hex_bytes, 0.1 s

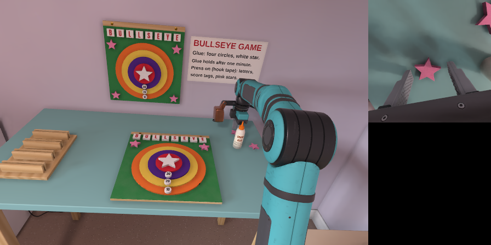R 301 581 918, 0 100 0, 4 0 -100, 61. Camera 600, 4 52 86, 100 -8 0

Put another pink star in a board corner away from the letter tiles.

80080080080080080071A
